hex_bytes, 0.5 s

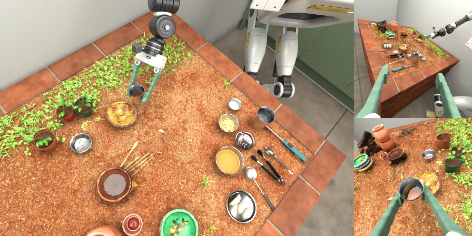R -58 708 426, -29 64 -71, -88 12 47, 43. L 786 566 338, -93 37 -2, -8 -15 99, 124. Camera 811, 11 89 44, 99 -12 0

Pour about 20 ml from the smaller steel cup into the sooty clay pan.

ACC5B1C1669378CC43BC07FF8007FE801800800000
